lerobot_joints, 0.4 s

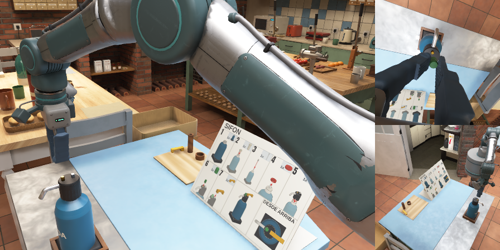R joints 70 53 57 -2 63 108, 279 -701 1125, 1 -11 -99, 4 -99 11, 15. Torso joints 332. Base. Camera 366 14 1496, -50 -77 -40, -85 53 3
{"j1.pos": 69.9, "j2.pos": 53.2, "j3.pos": 57.3, "j4.pos": -1.7, "j5.pos": 63.2, "j6.pos": 108.2, "grip.pos": 17, "t1.pos": 332.0, "forward.pos": 0.0, "left.pos": 0.0, "turn_left.pos": 0.0}

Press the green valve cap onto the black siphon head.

{"j1.pos": 69.9, "j2.pos": 53.5, "j3.pos": 57.4, "j4.pos": -1.8, "j5.pos": 62.9, "j6.pos": 108.6, "grip.pos": 10, "t1.pos": 332.0, "forward.pos": 0.3, "left.pos": 0.0, "turn_left.pos": 0.0}
